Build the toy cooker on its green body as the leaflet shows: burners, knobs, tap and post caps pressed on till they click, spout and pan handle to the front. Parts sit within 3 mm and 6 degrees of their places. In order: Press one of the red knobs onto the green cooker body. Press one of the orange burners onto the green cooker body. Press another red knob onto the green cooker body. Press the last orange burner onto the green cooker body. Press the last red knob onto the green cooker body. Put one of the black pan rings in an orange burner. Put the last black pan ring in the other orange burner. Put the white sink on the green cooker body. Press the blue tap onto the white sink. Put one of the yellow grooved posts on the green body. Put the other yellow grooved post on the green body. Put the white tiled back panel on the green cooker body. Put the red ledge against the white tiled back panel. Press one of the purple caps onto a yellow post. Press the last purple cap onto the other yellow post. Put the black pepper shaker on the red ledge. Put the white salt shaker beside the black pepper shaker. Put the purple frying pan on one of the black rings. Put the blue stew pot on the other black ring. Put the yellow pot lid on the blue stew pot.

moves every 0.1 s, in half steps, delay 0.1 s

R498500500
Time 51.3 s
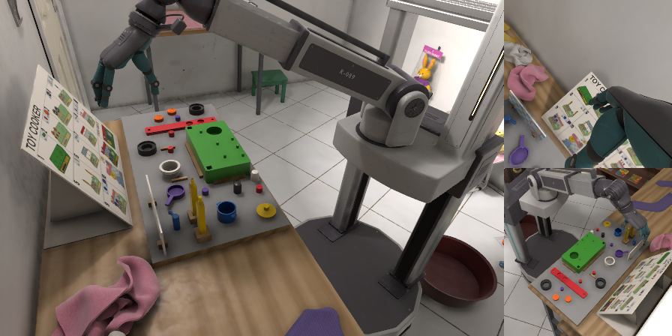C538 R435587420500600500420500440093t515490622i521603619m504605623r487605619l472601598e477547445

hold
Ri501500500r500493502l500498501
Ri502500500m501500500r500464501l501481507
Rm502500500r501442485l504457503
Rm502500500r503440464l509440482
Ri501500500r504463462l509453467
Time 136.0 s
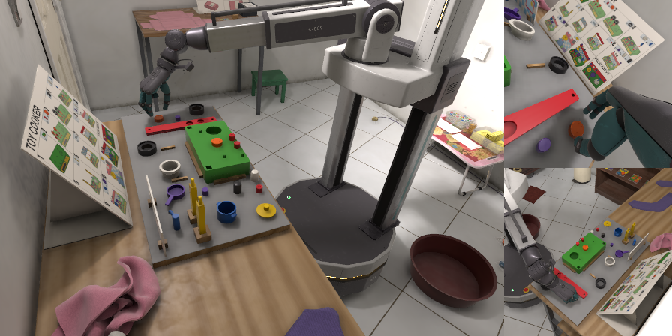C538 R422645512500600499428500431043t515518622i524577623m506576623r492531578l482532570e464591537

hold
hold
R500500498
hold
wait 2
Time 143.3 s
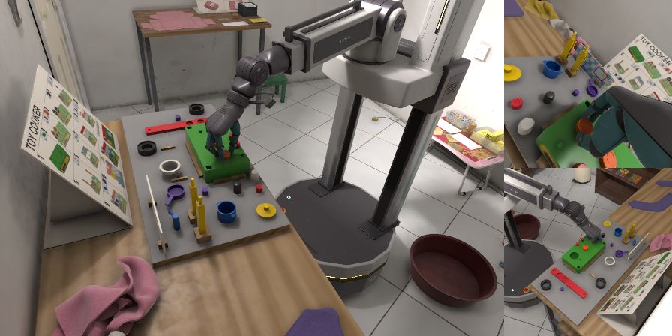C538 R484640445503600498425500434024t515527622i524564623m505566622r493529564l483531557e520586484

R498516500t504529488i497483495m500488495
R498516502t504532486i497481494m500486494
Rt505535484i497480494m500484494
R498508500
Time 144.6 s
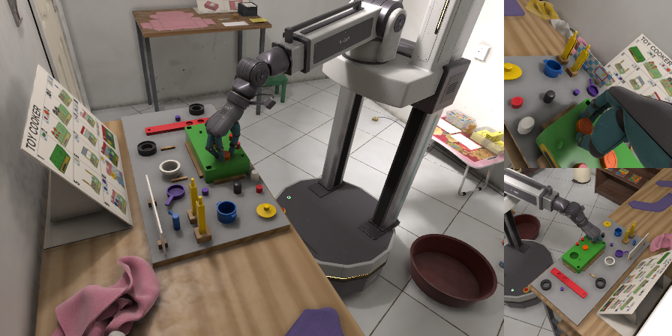C538 R484640445502600498426500433027t515525622i526565623m505568622r492529564l482531556e520587484

Rt500500499i500500499m500501500r500500501l501500501
Rt500499500i500501500r501500500l501500500
Rt500496500i500505500m500505500l501500501
R500486498t500495500i499508500m500507500r500500503l500500506
R506460494m501506500r499501509l500499507
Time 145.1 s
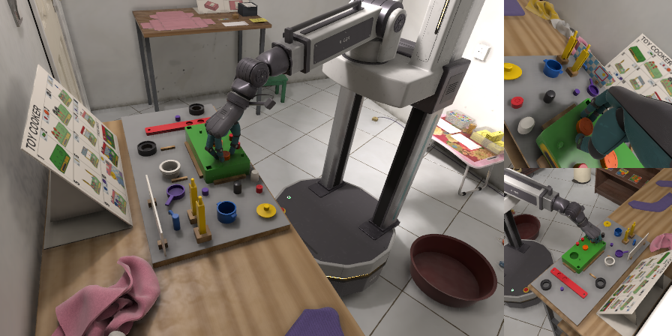C538 R484641445502600498426500433030t515523622i526567623m505570622r493529565l483531557e520587484

R524452478500494500500t501499500i499504500m501502500l499501507
R559472449502484502500t501501500i499501500r499501506l500500504
R583502425502478502500t500505500i499498500m500498500r499502506l499502508
R591530419502476502500i499496500m500496500l500501506
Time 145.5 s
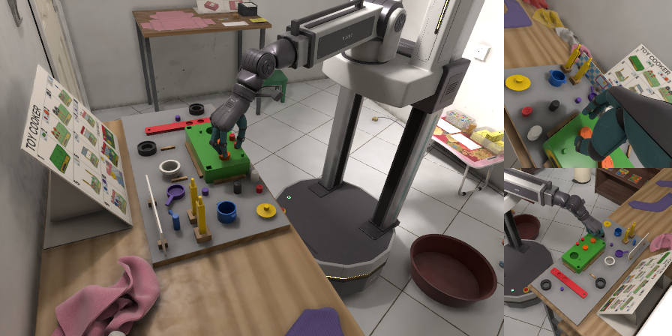C538 R491633440502600498429500429039t515520622i524574623m506575622r492530574l482531564e525581480

R579546429500478502500i500497500
R555552451500484500500i500501500m500501500
R530546472500492500500t501511497i500496499m500496499r500499497l500500499
Rt500501500i500499500m500498500r500500499l500501501
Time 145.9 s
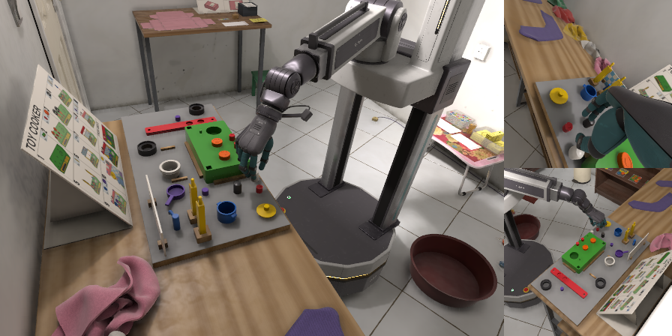C538 R507641426500600500440500420032t515525622i524571623m506572622r491532579l482532570e536587470

R500506498t501505499i500498500m500497500r500500499l501500500
Rt500495501i500502500m500500501r500500501l500500502
Rt500496501i500501500l500500501
R498508500
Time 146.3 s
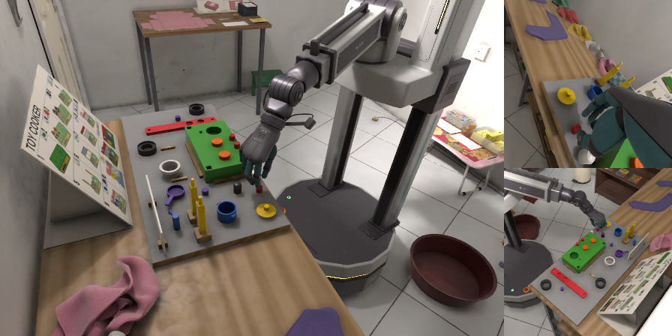C538 R509644425500600500441500419027t515528621i524569622m506570623r491531579l482532570e537590469

R498524500500500498500r500500499
R498532500t500503500m500497500
R496532500t500505500i500498500m500495500
R498522500t500505500m500495500
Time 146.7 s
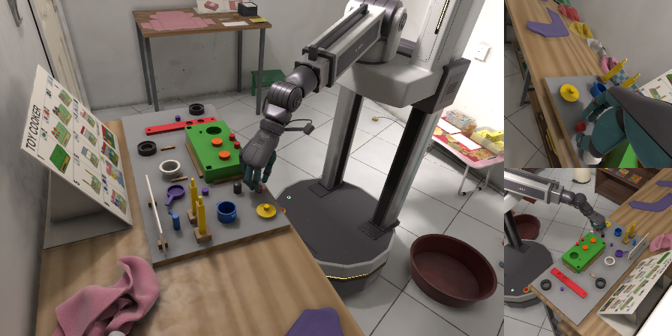C538 R509649424501600500441500419027t515527622i524570623m506568623r491531578l482532570e537593469

R498512502t500504500i500497500m500495500
Rt500504500m500495500
Rt500504500i500497500m500495500
Rt500504500i500497500m500495500
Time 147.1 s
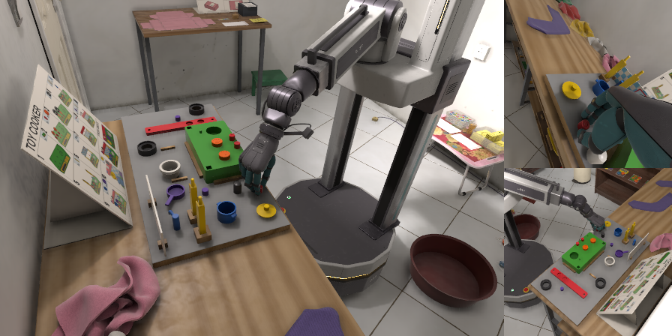C538 R509651425501600500441500419017t515532622i524567623m506562623r491532578l482532570e536595469

Rt500499500m500499500
Ri500497500
Ri500497500
Ri500497500
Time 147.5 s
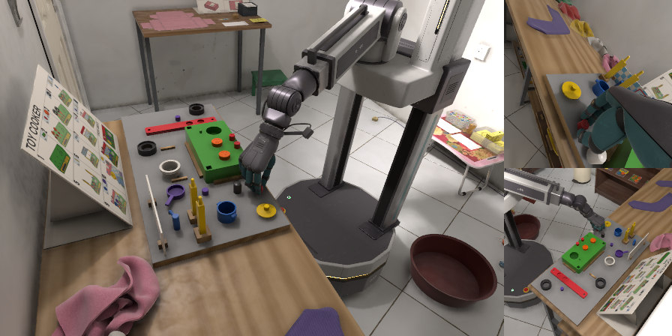C538 R509651425501600500441500419015t515532622i524563623m506560623r491532578l482532570e536595469

Ri500497500
Ri500497500
Ri500496499
Rt500503500i500499500m500499500
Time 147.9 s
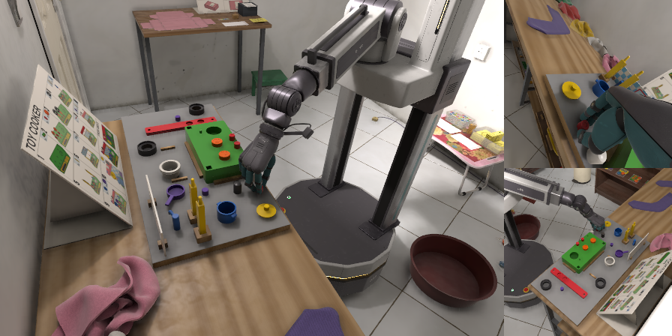C538 R509651425501600500441500419014t515531622i524560622m506560623r491532578l482532570e536595469

Rt501509498i499498500m500496499r500499498l501500499
Rt501511497i499497499m500495498r500499496l501499496
Ri499495499l502499496
Rt501510496i499493498m499495497r500499496l502499496
